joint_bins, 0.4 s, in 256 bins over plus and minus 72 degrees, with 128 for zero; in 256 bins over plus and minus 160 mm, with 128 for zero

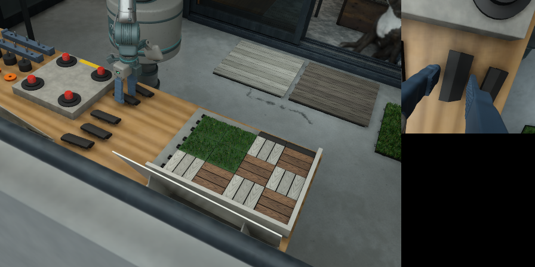R joints -47 47 112 0 22 -55, 366 364 23, -1 -1 -100, -98 -21 1, 53. Torso joints 282. Base. Camera 1047 1315 919, -55 -47 -68, -71 70 8

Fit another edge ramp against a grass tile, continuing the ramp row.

128 129 127 128 127 128 149 128 128 128 128
